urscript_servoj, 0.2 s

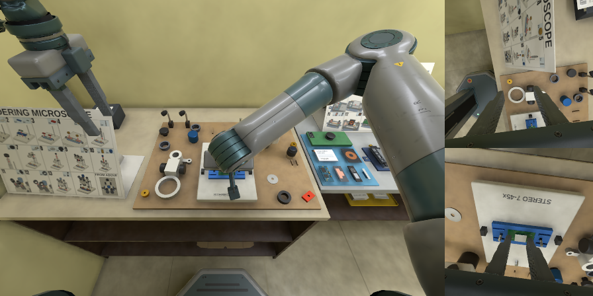R joints 100 13 -111 133 -119 85 -53, 487 -18 70, 46 -2 -89, 3 100 0, 33. L joints 116 58 -88 121 114 -102 -24, 466 299 298, 0 -1 -100, 100 0 0, 63. Torso joints 624. Base. Head 0 48. Camera 135 2 567, 67 0 -74, 0 -100 0
servoj([1.7467, 0.2203, -1.9415, 2.3236, -2.0824, 1.4904, -0.9331]) # right
rq_move(189) # right
servoj([2.0184, 1.0066, -1.5365, 2.1089, 1.9913, -1.7872, -0.4185]) # left
rq_move(130) # left
set_torso([0.624])
set_base([0.000, 0.000, 0.0000])
set_head([0.0005, 0.8347])

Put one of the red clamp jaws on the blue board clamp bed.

servoj([1.7747, 0.3076, -1.8924, 2.3788, -1.9390, 1.5127, -0.8575]) # right
servoj([2.0188, 1.0049, -1.5366, 2.1093, 1.9915, -1.7870, -0.4167]) # left
set_base([0.000, 0.000, -0.0002])
set_head([-0.0018, 0.8343])
